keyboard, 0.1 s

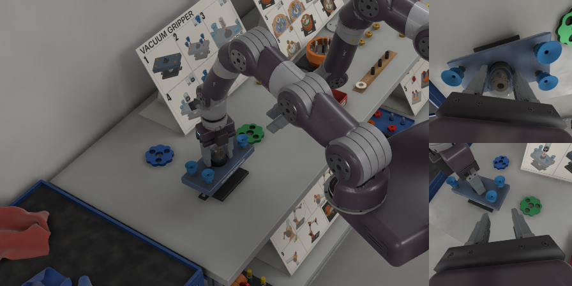R 60 1278 1464, -71 70 4, 6 0 100, 47. L -95 1337 1398, -1 100 0, 89 0 46, 55. Base. Camera 1432, -5 68 73, 100 8 0

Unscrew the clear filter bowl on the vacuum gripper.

L> e11
